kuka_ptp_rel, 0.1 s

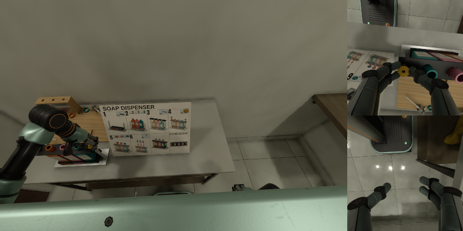R joints -58 31 134 17 -72 22, 129 -303 818, 0 0 -100, 100 0 0, 59, tips 0 -39 145, 12 38 146, -12 38 146. L joints -6 48 123 51 -107 -62, 366 366 966, 0 0 -100, -5 100 0, 15, tips 0 15 145, 12 -16 146, -12 -17 147. Torso joints 796. Base. Camera 122 -2 1546, 56 -3 -83, -5 -100 0

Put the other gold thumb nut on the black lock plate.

R: PTP_REL {A1 -0.03, A2 0.06, A3 0.00, A4 0.02, A5 0.06, A6 0.05}
R: GRIP(60.1)
L: PTP_REL {A1 0.09, A2 -0.29, A3 -0.03, A4 -0.37, A5 -0.20, A6 -10.87}
L: GRIP(0.4)
